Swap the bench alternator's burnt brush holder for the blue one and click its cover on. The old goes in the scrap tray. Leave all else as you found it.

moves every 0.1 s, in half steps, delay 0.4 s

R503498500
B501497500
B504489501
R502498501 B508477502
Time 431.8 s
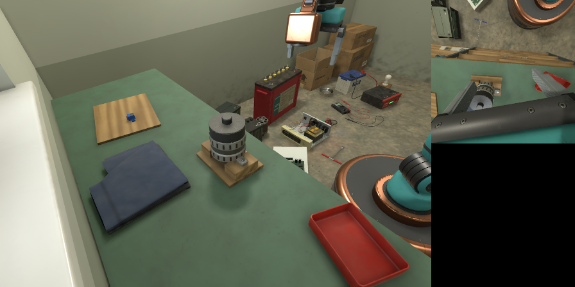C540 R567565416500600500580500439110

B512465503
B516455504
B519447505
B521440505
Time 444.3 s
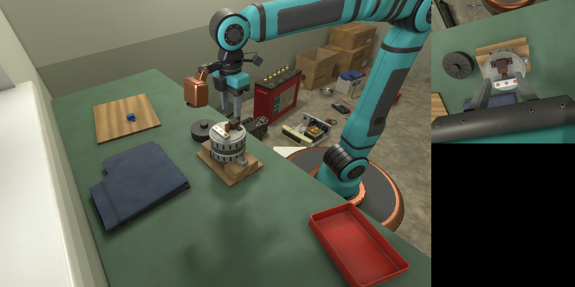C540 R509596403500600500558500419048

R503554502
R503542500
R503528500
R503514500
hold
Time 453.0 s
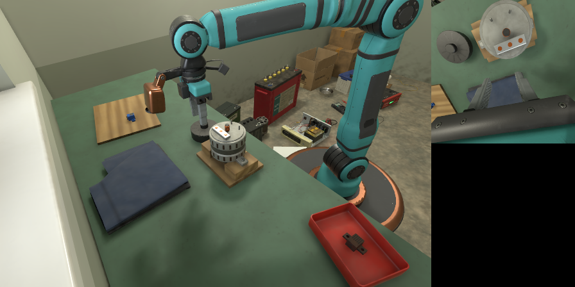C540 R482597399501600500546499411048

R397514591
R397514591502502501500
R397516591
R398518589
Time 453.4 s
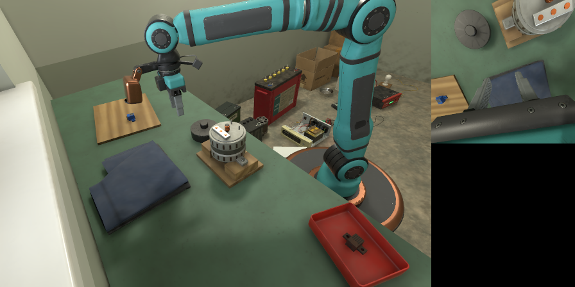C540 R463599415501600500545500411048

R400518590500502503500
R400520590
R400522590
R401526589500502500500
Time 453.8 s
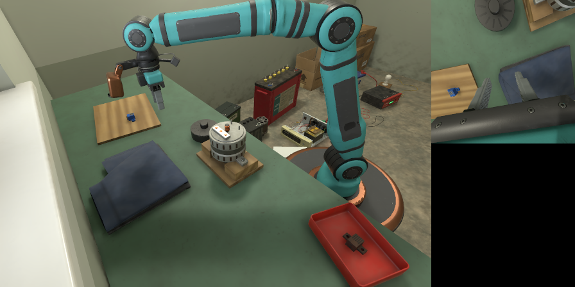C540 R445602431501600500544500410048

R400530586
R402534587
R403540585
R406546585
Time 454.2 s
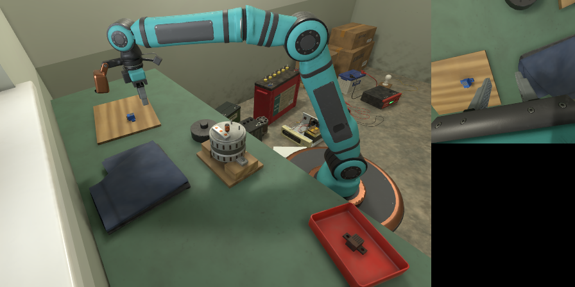C540 R426606447500600500543500410048

R411556578
R421566571
R444566550
R468558531
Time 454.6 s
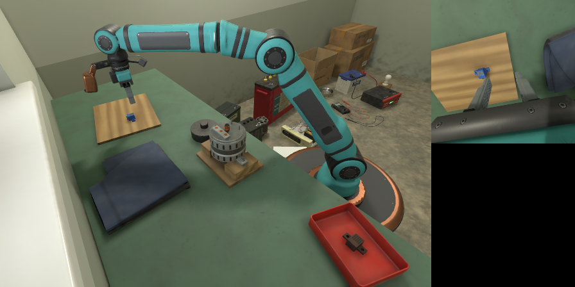C540 R409612462500600499542499409048

R489534512
hold
hold
hold
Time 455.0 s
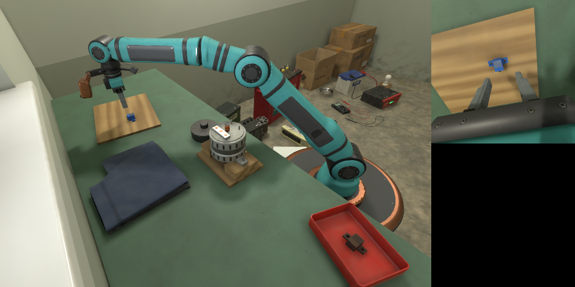C540 R396623473500600500542499409048

hold
hold
hold
R506496499
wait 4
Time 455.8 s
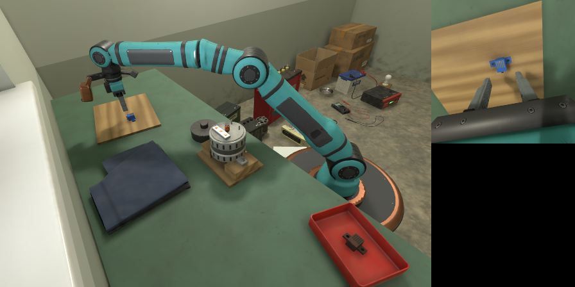C540 R394627474500600500542500409048

R502520504
R501544506
R501562506
R502560504
R503544502
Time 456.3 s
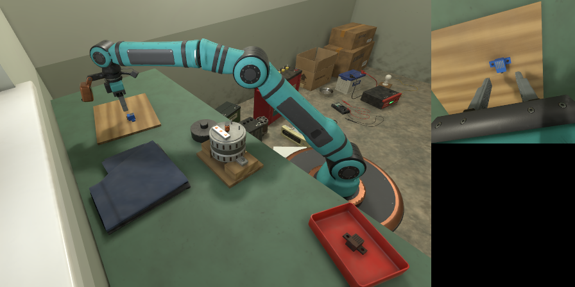C540 R394627474500600500542500409048

R503530502
R502514501
hold
R503498500
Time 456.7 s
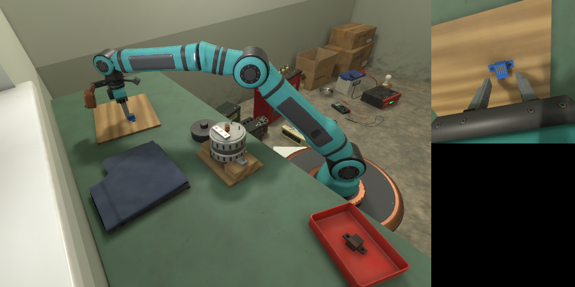C540 R394635475500600500542500409048

R503496500500502500460
R504496501500502500460
R502496501500500500460
hold
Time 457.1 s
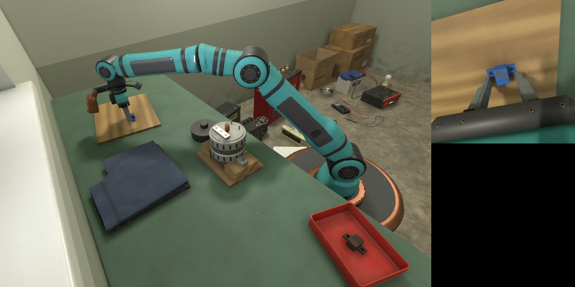C540 R394641475500600500542500409048

hold
hold
hold
hold
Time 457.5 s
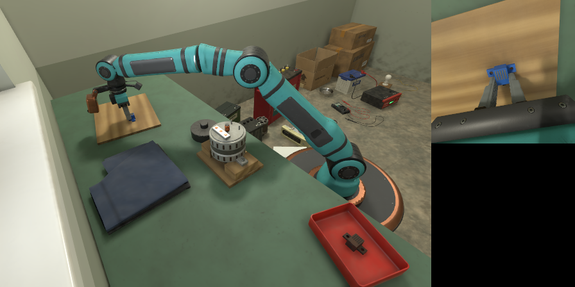C540 R394641475500600500542500409023

R508474496
R517450490
R542426476
R568418461
R588422448500498500500
R598428440
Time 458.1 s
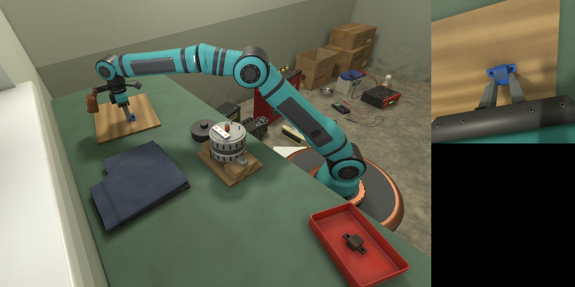C540 R395640475500600500542500409023

R602438438500496500500
R605442438500496500500
R607444434500494500500
R607446434500494500500
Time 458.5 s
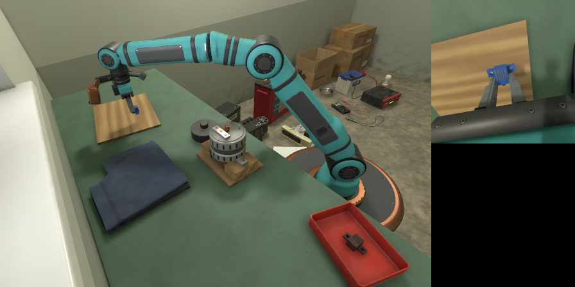C540 R404628469500600500542500409023

R607450434498494499500
R607452434498494499500
R609454436498494499500
R609456431500492500500
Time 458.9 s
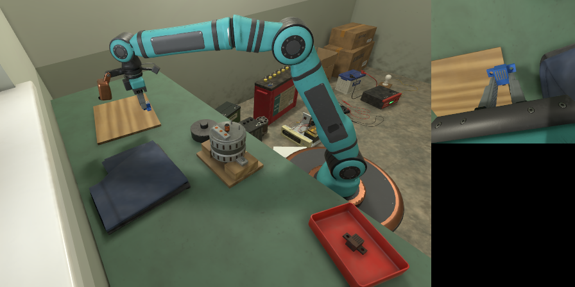C540 R422618458500600501545501411023

R611456432500492500500
R611458432500492500500
R611460432498494499500
R611464432498494499500
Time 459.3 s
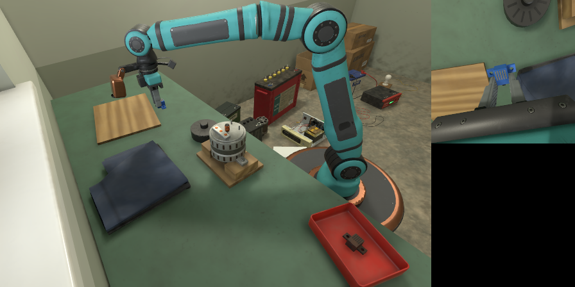C540 R440610446500600500548500412023

R611466432498494499500
R611468432500494500500
R612470431500494500500
R612472431
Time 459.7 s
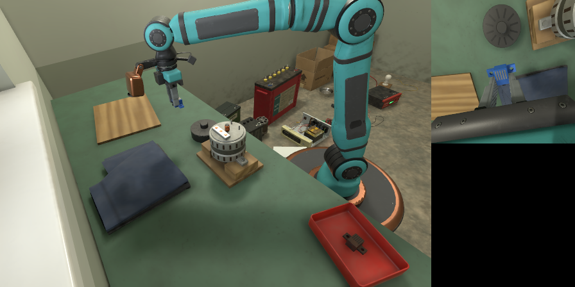C540 R462602433500600500553501415023

R612476431498496499500
R612482431498496499500
R611492432
R603504437
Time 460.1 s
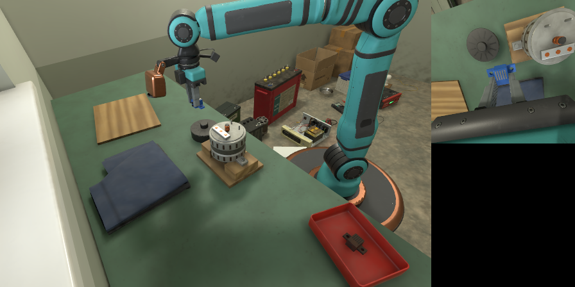C540 R481598421499600501556501417023

R579524453
R548538471
R522542486
R508534496
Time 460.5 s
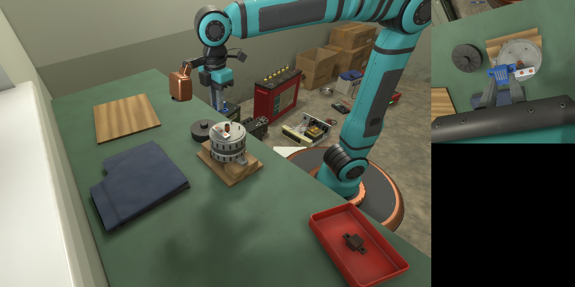C540 R498595410500600501558501418023

R503520500
hold
hold
hold
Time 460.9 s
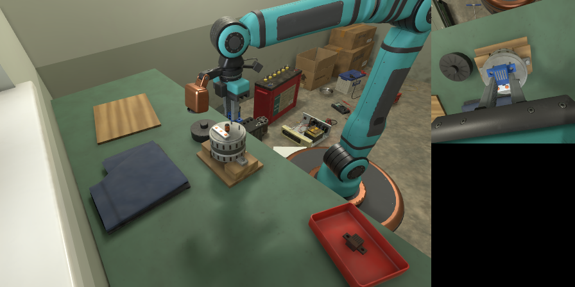C540 R509602403500600500558500418023

hold
R503502500
R502506501
R502510501
R502510501
R503512500
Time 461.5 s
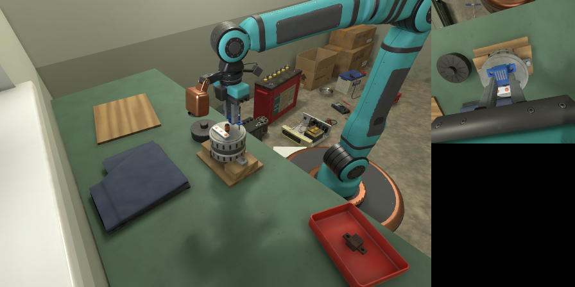C540 R509604403500600500558500418023

R503512500
R504512501
R503512502
R503510502
